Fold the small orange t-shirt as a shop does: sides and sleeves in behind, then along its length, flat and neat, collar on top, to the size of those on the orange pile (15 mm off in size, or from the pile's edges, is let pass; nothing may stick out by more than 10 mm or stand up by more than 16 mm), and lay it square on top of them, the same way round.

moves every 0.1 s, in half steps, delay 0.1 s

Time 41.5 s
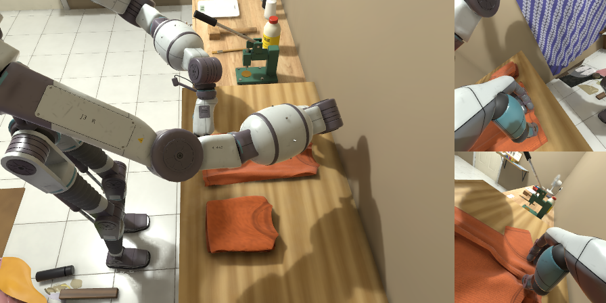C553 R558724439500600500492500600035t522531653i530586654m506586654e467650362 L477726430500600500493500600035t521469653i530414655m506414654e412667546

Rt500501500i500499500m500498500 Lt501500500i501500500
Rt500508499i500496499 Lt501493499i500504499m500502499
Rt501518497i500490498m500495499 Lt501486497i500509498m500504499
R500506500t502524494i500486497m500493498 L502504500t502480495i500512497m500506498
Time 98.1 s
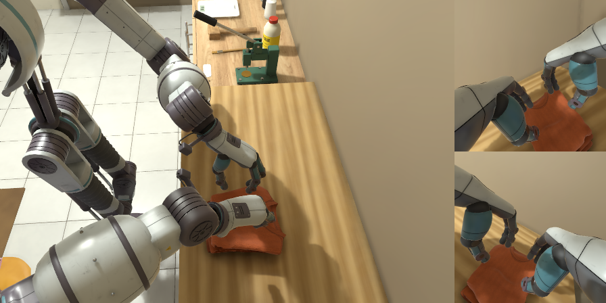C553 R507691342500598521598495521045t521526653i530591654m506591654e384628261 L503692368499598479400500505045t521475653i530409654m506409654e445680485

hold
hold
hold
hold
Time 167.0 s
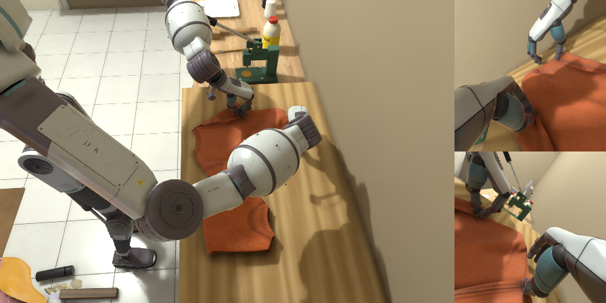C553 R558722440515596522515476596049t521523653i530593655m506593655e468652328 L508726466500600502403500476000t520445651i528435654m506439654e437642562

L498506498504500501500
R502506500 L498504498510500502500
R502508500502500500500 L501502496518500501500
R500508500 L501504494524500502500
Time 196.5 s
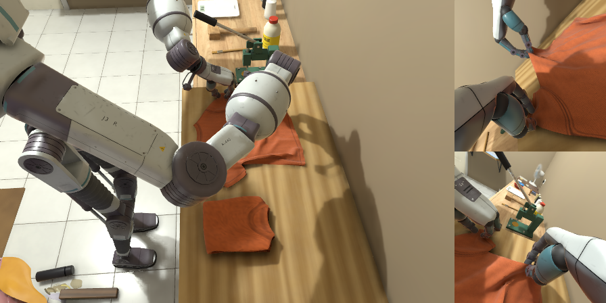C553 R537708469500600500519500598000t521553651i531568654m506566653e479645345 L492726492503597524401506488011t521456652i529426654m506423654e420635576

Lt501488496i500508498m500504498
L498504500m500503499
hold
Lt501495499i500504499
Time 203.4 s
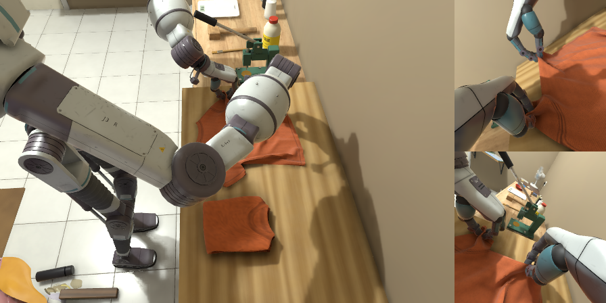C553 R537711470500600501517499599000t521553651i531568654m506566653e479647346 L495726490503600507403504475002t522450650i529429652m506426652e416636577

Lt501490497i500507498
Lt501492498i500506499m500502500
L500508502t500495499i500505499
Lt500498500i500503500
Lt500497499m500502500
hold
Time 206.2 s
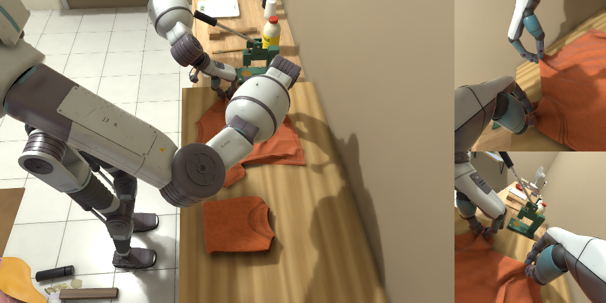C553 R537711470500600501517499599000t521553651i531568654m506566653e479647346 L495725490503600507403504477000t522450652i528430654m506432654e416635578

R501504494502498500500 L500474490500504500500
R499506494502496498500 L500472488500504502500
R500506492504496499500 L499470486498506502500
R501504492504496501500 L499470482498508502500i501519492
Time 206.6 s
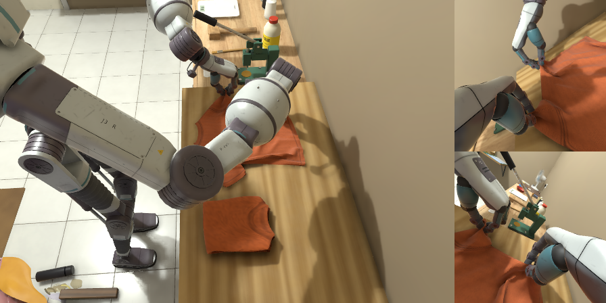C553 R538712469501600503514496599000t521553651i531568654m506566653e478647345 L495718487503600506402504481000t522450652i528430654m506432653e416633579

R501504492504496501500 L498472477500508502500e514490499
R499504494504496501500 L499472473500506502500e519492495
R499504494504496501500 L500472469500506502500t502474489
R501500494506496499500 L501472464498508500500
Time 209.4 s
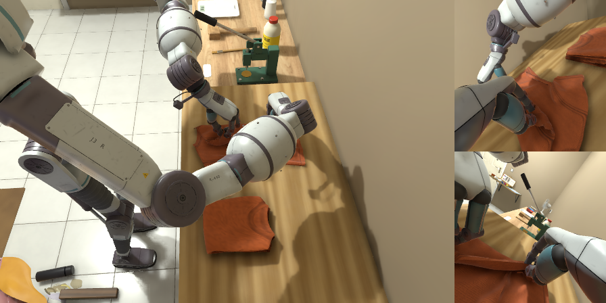C553 R540719454498597526490474596000t521553651i531568654m506566653e468657337 L494720438500600500402500518000t524449652i530429654m506433653e439648554

R500504498
hold
hold
hold
hold
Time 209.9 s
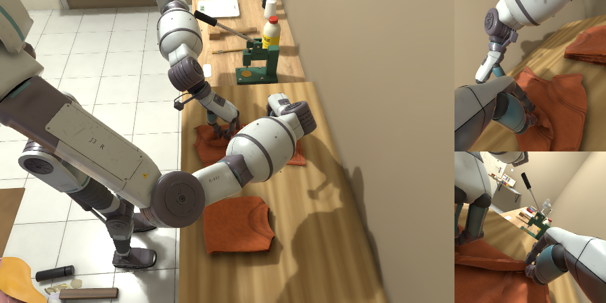C553 R539720454498597526490474596000t521553651i531568654m506566653e468657337 L494721438499600500402499519000t524449652i530429654m506433653e439648554

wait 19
R500498502 L500496502
R501494504 L500488502500498500500
R500492508498500500500 L499484506
R499494508496502499500 L498482510500498500500
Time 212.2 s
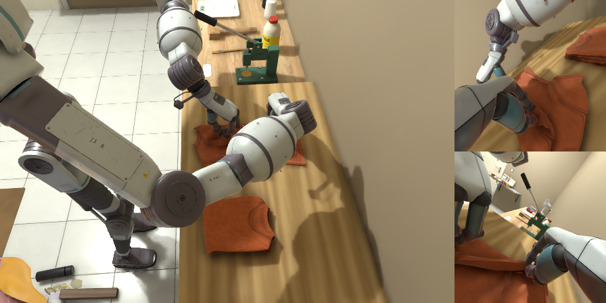C553 R540719454498597526490474596000t521553651i531568654m506566653e468657337 L494719438499600500402499518000t524449652i530429654m506433653e439648555

R499496508 L499482516502496500500e502486511
R499494508496504499500 L500482520502496500500e499484514
R500492510496504501500 L501484529502496500500e490484521
R500492510494504501500 L499484536500496500500e485480526
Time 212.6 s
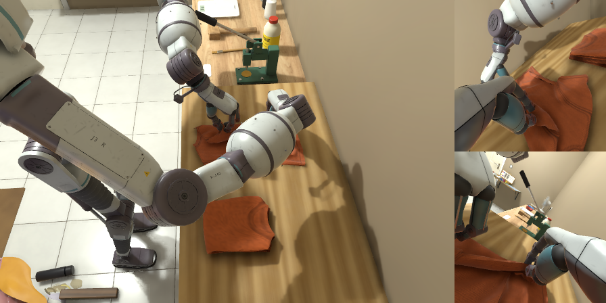C553 R539718456499597523492477597000t521553651i531568654m506566653e469656337 L494716442499600501401499516000t524449652i530430654m506433653e439646557

R498494512494504501500 L498488542500496500500e480478531
R498496512494506499500 L499492549502496500500e476478532
R498496512494506499500 L500496553502496500500e471478535
R500496510494506501500 L500500557500496500500e469476537
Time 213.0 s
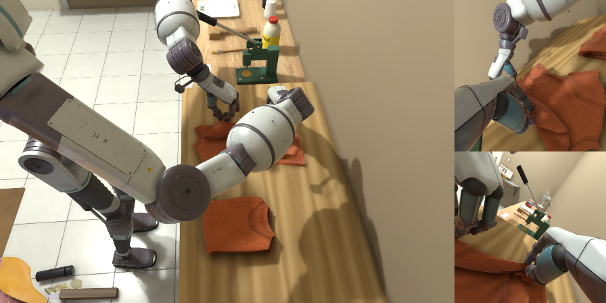C553 R539717458500598518496482598000t521553651i531568654m506566653e471654338 L494713452500600502401499512000t524449652i530430654m506433653e435641564

R500500512494506501500e513486505 L499506559500494500500e467478537
R499498514494504501500e513484507 L500508557502494500500e467478533
R500496512494504499500e511488508 L500512555502496500500e468480529
R498500512492506499500e507494507 L499518551500496500500e469484527
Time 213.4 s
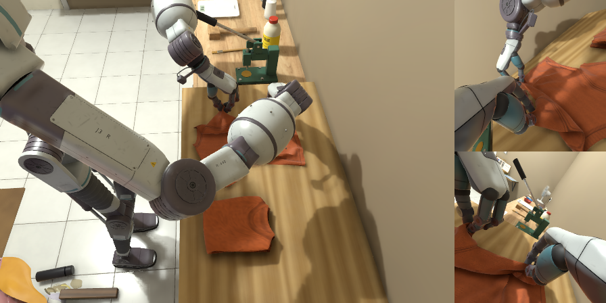C553 R539716461500599513500487599000t521553651i531568654m506566653e474651339 L494714464500600502400499509000t524449652i530430654m506433653e428636571

R498500512494506501500e509496508 L500520545500496498500e472490521
R498496512496504501500e508492510 L501520539500496498500e477492516
R498500510494504501500e506494509 L500524533502494500500
R500500510494504499500e506494509 L500524524
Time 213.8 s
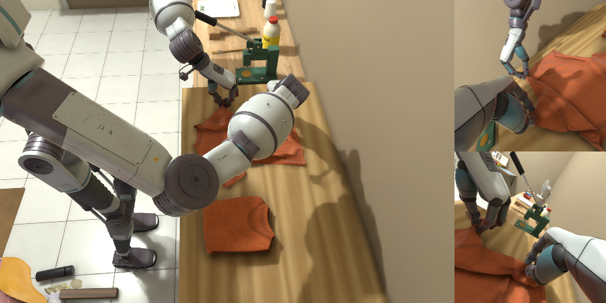C553 R539716463500600509504491600000t521553651i531568654m506566653e475650341 L494718473500600502400500506000t524449652i530430654m506433653e421633576

R498502510 L499524518500496500500
R500498510498502500500 L500518512
R499498508 L501516506502498500500
R499500506498502500500 L499516504502498500500
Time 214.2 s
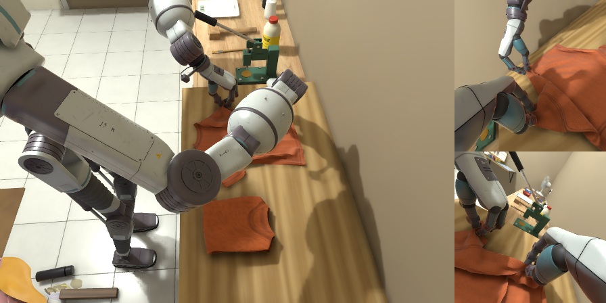C553 R539716465500600506506494600000t521553651i531568654m506566653e476649343 L493723477500600503400500503000t524449652i530430654m506433653e419634577

R499502504 L500512502t500482493i499514494m501504498
L500506500t499495498i499506498m500499500
Lt498508501i499496500m500492501
Lt498514501i500492500m500488501
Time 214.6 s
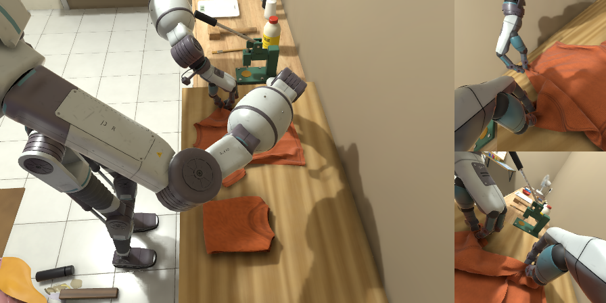C553 R538716466500600505507495600000t521553651i531568654m506566653e477649344 L494726478500600503400500502000t523450652i530429654m506431653e419635576

Lt498515501i500489500m500489501
Lt499508501i500494501m500495501
Lt500502500
Lt500501500i500499500m500499500
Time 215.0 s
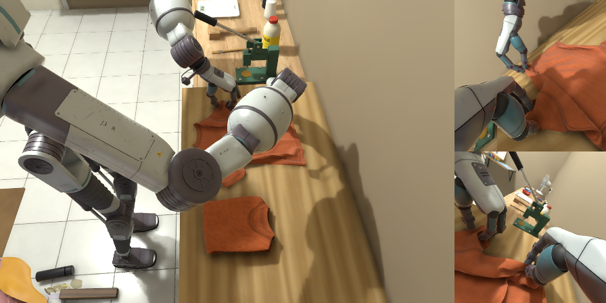C553 R538716466500600505507495600000t521553651i531568654m506566653e477649344 L493726478500600504400500502025t521465653i530420655m506420655e419635576

Lt500504500i500496500m500496500
Li500495500
Li500497500
hold
hold
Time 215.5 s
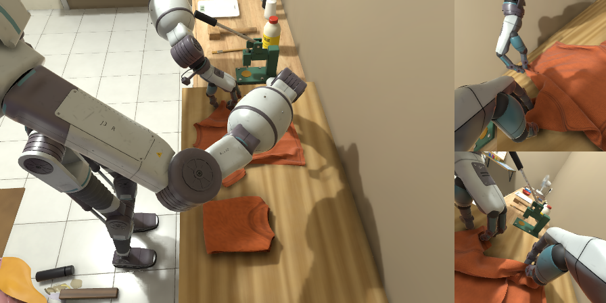C553 R538716466500600505507495600000t521553651i531568654m506566653e477649344 L493726478500600504400500502032t521468653i530416655m506416655e419635576

Lm500499500
Lt500502500i500498500m500498500
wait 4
L500494500500508500500t501498500i500502500m500502500
L500486498498516500500
L500482498498520500500
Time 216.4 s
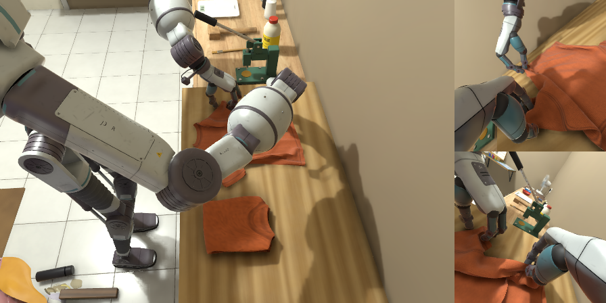C553 R538716466500600505507495600000t521553651i531568654m506566653e477649344 L493725478500600504400500504035t521470653i530414655m506415655e419635577

L498482498498522500500
R500500500 L501482496498524500500
L501482496498524500500
L501482496498526502500
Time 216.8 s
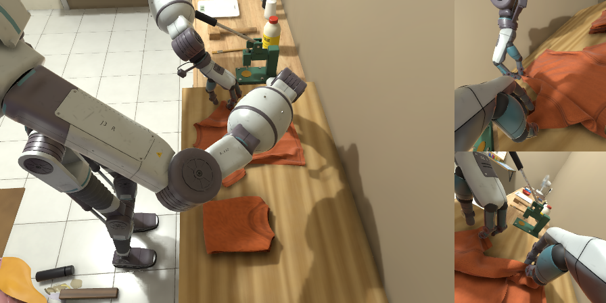C553 R538716466500600505507495600000t521553651i531568654m506566653e477649344 L494721477501600503402500521032t522468653i530416655m506416655e418630580

L501482494498526502500e506468511
L501484494498526502500e508468510
L501484494498528500500
L501484494498528500500
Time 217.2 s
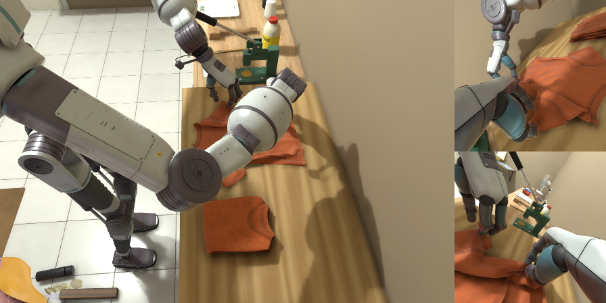C553 R538716466500600505507495600000t521553651i531568654m506566653e477649344 L494717476501600502408500540032t522468653i530416655m506416655e418624582

L501486492498528502500
L501488492498530502500
L501488492498530502500
L501488492500530502500
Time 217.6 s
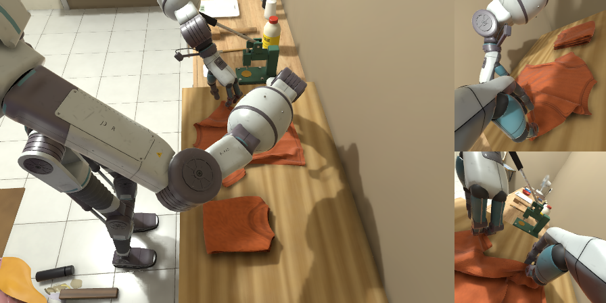C553 R538716466500600505507495600000t521553651i531568654m506566653e477649344 L494714474501600500419501559032t522468653i530416655m506416655e420618583

L501488492498530502500
L501490492498530502500
L501492494498532502500e532460494
L501494494498532502500e536456491
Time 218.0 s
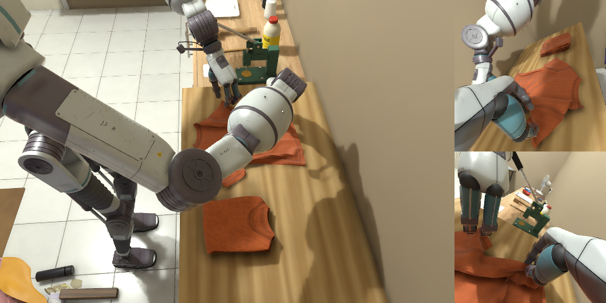C553 R538716466500600505507495600000t521553651i531568654m506566653e477649344 L494712472501600499432501574032t522468653i530416655m506416655e424612583

L503494494498530502500
L501498496500530502500
L502498498500532502500
L503498496498532502500
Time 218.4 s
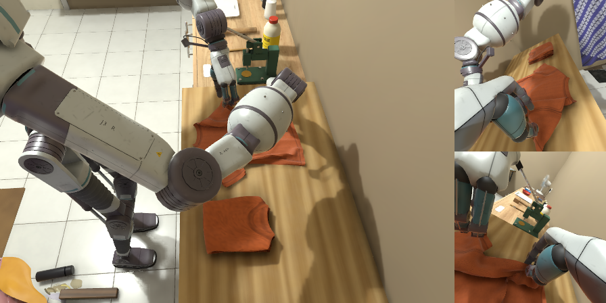C553 R538716466500600505507495600000t521553651i531568654m506566653e477649344 L494711471500600498454502589032t522468653i530416655m506416655e431603581

L502500498498530502500
L500502500500530502500
L500502502500530502500
L502504502500530502500
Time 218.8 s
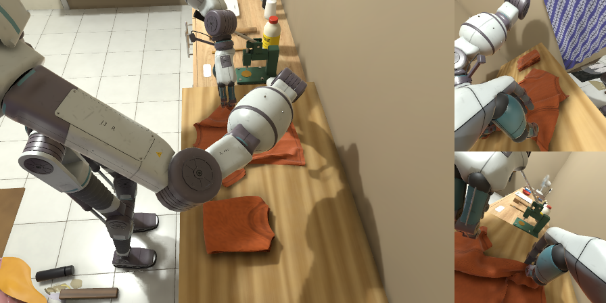C553 R538716466500600505507495600000t521553651i531568654m506566653e477649344 L494711471499600497476502597032t522468653i530416655m506416655e436601579

L500506502498530502500
L501504504498528500500e512512490
L501506506500528500500
L501506506500528502500
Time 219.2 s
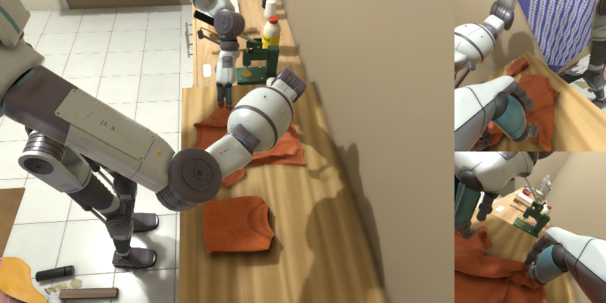C553 R538716466500600505507495600000t521553651i531568654m506566653e477649344 L494712471498600496498504600032t522468653i530416655m506416655e438605577

L501508506500526502500
L500510508500526500500
L500510510500524500500
L500510510500522502500
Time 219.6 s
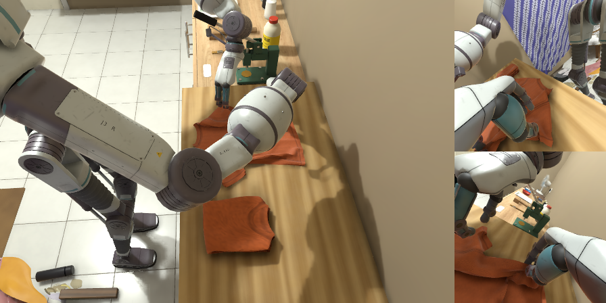C553 R538716466500600505507495600000t521553651i531568654m506566653e477649344 L494713473497600496519504598032t522468653i530416655m506416655e440608574

L500510510500522502500e517504487
L499512508500522500500
L500510508500520500500
L499506506500512502500
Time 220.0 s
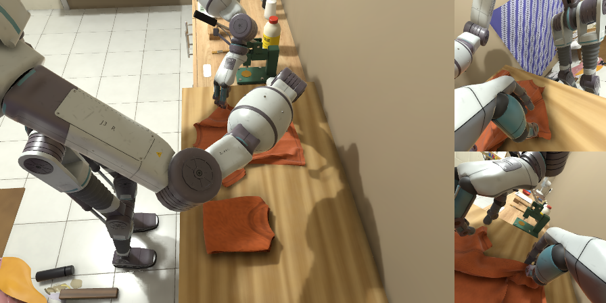C553 R538716466500600505507495600000t521553651i531568654m506566653e477649344 L494715475496600496535505593032t522468653i530416655m506416655e443609572

hold
L500500500
hold
hold
hold
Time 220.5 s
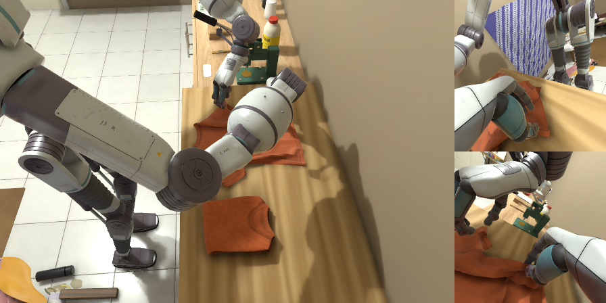C553 R538716466500600505507495600000t521553651i531568654m506566653e477649344 L494716476495600496540506591032t522468653i530416655m506416655e444610571

L500506500
L500512502
L498518502
L500520500
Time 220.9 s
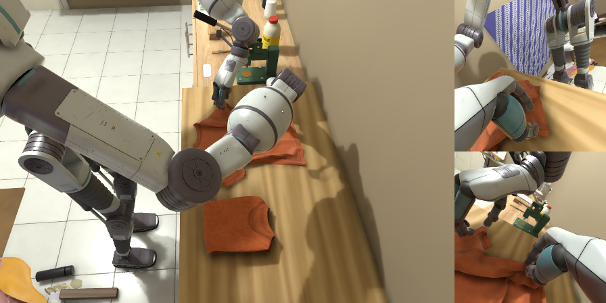C553 R538716466500600505507495600000t521553651i531568654m506566653e477649344 L494717476495600496540506591032t522468653i530416655m506416655e444611571

L500524500
L498522500
L498518500
L500514500502500498500e507500495
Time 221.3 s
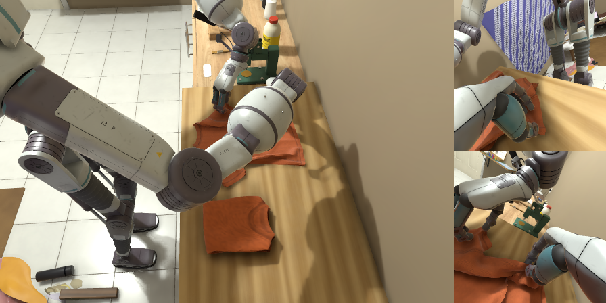C553 R538716466500600505507495600000t521553651i531568654m506566653e477649344 L494723476495600496540506591032t522468653i530416655m506416655e444614570

hold
hold
L500500502
hold
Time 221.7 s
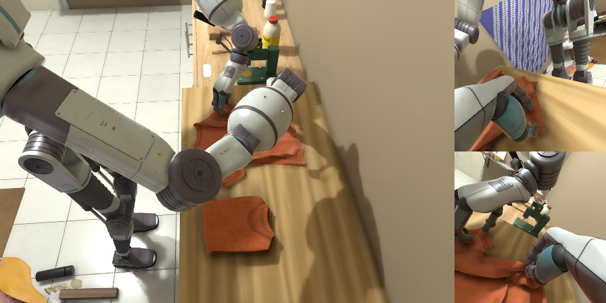C553 R538716466500600505507495600000t521553651i531568654m506566653e477649344 L494724476495600497540505591032t522468653i530416655m506416655e445614569

hold
hold
L500502500
L500506500498502502500
L500510500
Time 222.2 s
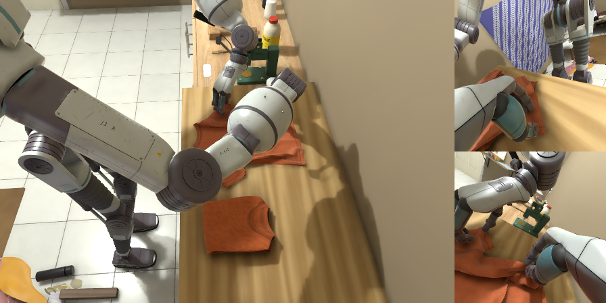C553 R538716466500600505507495600000t521553651i531568654m506566653e477649344 L494724476495600497540505591032t522468653i530416655m506416655e445614569

L500510500
L498510500
L498508500t499501500
hold
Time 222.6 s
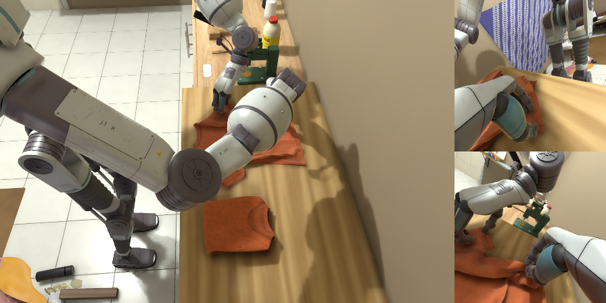C553 R538716466500600505507495600000t521553651i531568654m506566653e477649344 L494725476495600496541505591031t522467653i530416655m506416655e445615569

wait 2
L498504500
Li500501500m500501500
Lt500496499i500504499m500502499
L500506500t501491498i500507498m500504498
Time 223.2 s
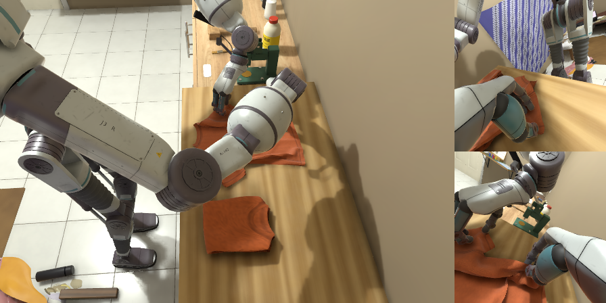C553 R538716466500600505507495600000t521553651i531568654m506566653e477649344 L494725476495600496541505591031t521468653i530416655m506416655e445615569

Lt501489498i500507498m500504499
Lt501486497i500508498m500505499
Lt501485496i500509498m500506499
L498504500t501490498
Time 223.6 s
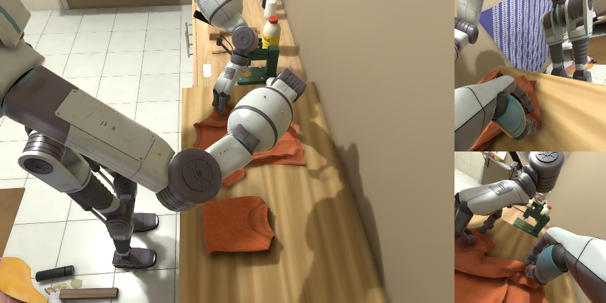C553 R538716466500600505507495600000t521553651i531568654m506566653e477649344 L494726476495600496541506591013t522456651i530425652m506421653e445615569

Lt500499500i500502500
L500504500t499504502i500499501m500501501
L500506500t499506502i500498501m500500501
Lt499507502i500498501
Lt499507502i500498501m500499501
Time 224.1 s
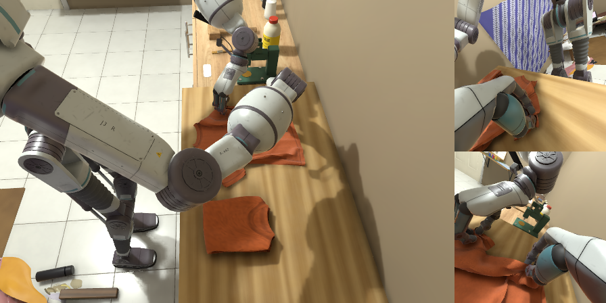C553 R538716466500600505507495600000t521553651i531568654m506566653e477649344 L494726476495600496541506591004t522452650i530428653m506426653e445616568

Li500498501
Lt500508502i500496501m500497501
Lt499508503i500496501m500497501
hold
Li500498501
Lt500499500i500503499m500502500
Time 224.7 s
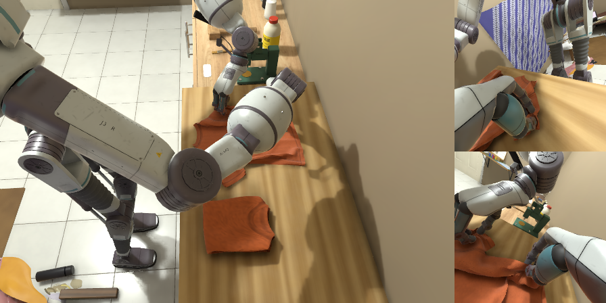C553 R538716466500600505507495600000t521553651i531568654m506566653e477649344 L494726476495600496541506591011t522455651i530424654m506423654e445616568

L500506502t501493498i500508498m500505499
Lt501490497i500510497m500505498
Lt502484494i500512496m500506497
Lt501488496m500505499
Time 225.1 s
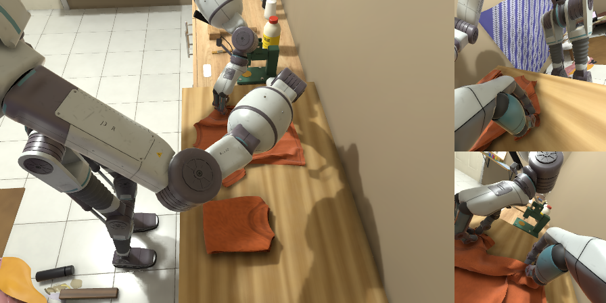C553 R538716466500600505507495600000t521553651i531568654m506566653e477649344 L494726476495600496541506591000t522449650i530430652m506428652e445616569

L500504500t502484494i499512496m500505499
Lt502483493i499513495m500505499
L500506500i499513495
Lt502486495i500512496
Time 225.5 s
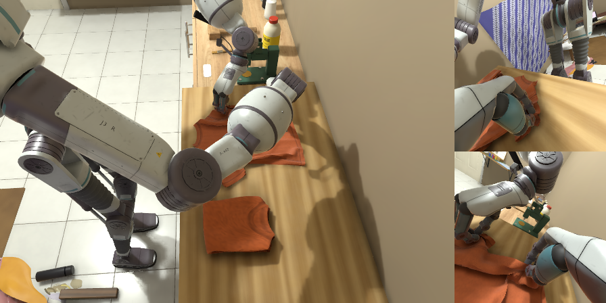C553 R538716466500600505507495600000t521553651i531568654m506566653e477649344 L494726476495600496541506591000t521447650i530430653m506432652e445616569

Lt502489497i500510497m501502500
Lt502491497i500509497
Lt502489496i499511496m500503499
Li499510497m500503499
Lt503482493i499515495m500505498
L500506500t503480492i499516494m500506498
Lt503479491i499517493
L500506500t504478491m501507498
Li499517493m501507497
L500504500
Lt504478490i499518492
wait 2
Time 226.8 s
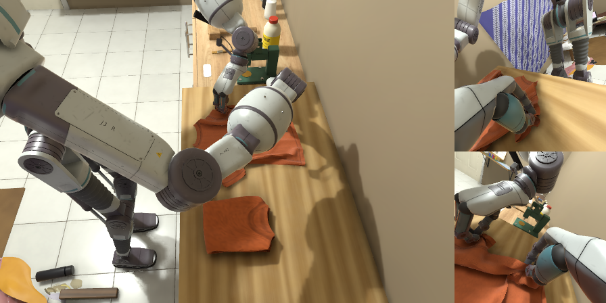C553 R538716466500600505507495600000t521553651i531568654m506566653e477649344 L494726476495600496541506591000t521446651i528431654m506433653e445616569

R499500504 L499498504500498500500
R500500508 L499490506
R500500512 L501484506500496498500
R500500512 L499480506500494498500
R498500512 L497478506502494498500
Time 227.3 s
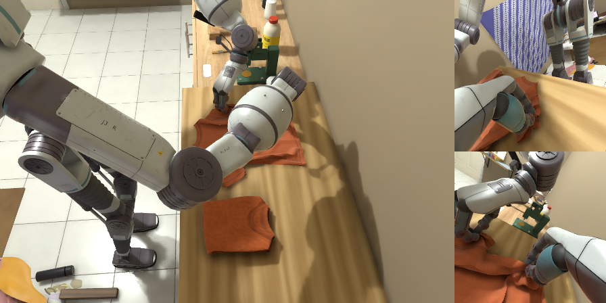C553 R539716467500600505507495600000t521553651i531568654m506566653e477649345 L494724477495600496539506592000t520446651i528431654m506433653e444615570

R498498512 L498476502502492498500
R500498512 L500474502502492498500
R500498510 L498474500500492498500
R498498510 L498476498500490498500e492478511
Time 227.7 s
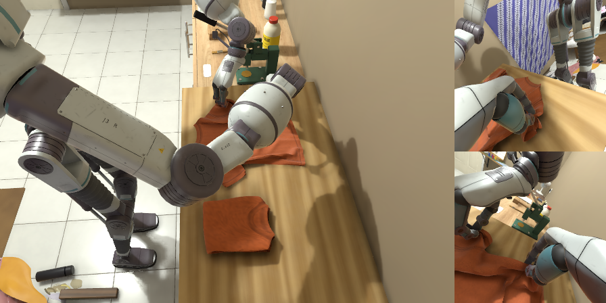C553 R538716470500600505507495600000t521553651i531568654m506566653e478649347 L493719478497600497534504594000t520447651i528431654m506433653e441611573

R498496510 L497474495502490498500
R500496508 L500472492502490498500
R501498506 L496476489500490500500
R501496504 L498478489500490498500
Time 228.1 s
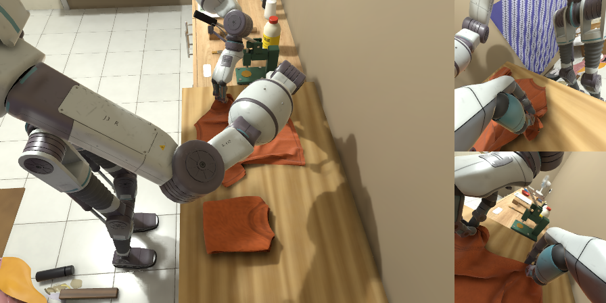C553 R538715472500600505507495600000t521553651i531568654m506566653e478648349 L493713477499600498527502596000t520447651i528431654m506433653e439607575

R501492504 L500480488502492498500
R501492504 L501484486502494498500i501518493
R502492502 L499486484500494498500
R502492502 L501486484
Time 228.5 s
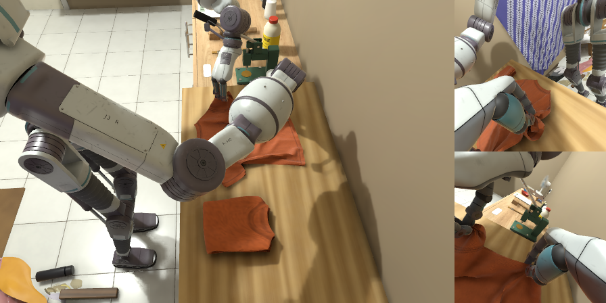C553 R539713473500600505507495600000t521553651i531568654m506566653e479648350 L493709474500600500521500598000t521447651i529431654m506433653e439605576

R500492502 L501488486500498500500
Lm501508496
L498500498
hold
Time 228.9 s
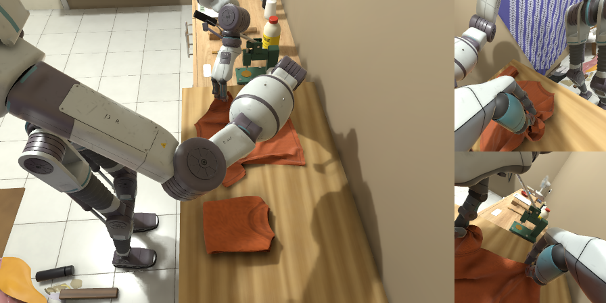C553 R539712473500600505507495600000t521553651i531568654m506566653e479647350 L493706471500600500519500598000t521446651i530432654m506433653e440604576

hold
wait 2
L499496504
R500498498 L499490508
R500496498 L499486508
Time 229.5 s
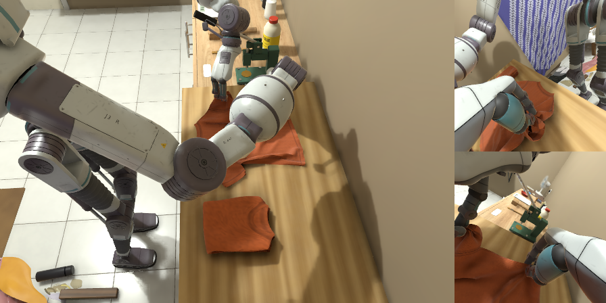C553 R539712473500600505507495600000t521553651i531568654m506566653e479647350 L493706472500600500519500598000t521446651i531432654m506433653e439604576

L497484506
R500498498 L496484501e499486504
L496484497
R502498498 L499486496
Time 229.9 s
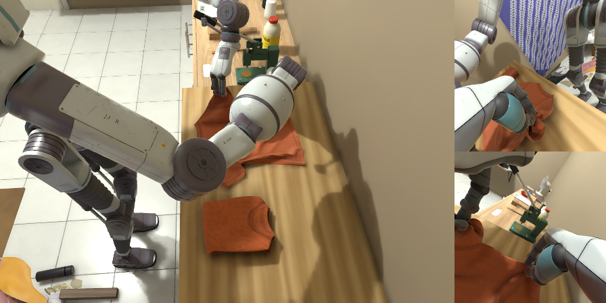C553 R539711473500600505507495600000t521553651i531568654m506566653e479647349 L492702473501600500519500598000t521446651i531432654m506433653e438601578

R502496498 L499488496
hold
hold
hold
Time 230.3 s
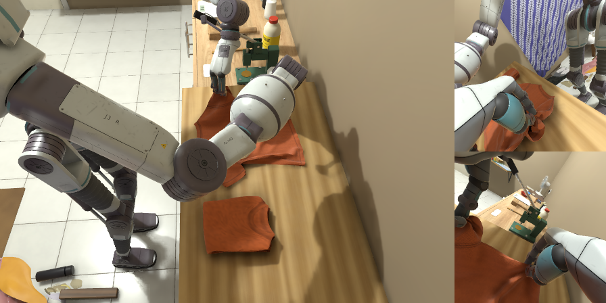C553 R539711472500600505507495600000t521553651i531568654m506566653e479647349 L492700472500600500519500598000t521446651i531432654m506433653e438600578

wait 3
L498500498
R499500496 L500500492502498500500
R500500490 L501500486
R501502486502498500500 L502500480502498500500
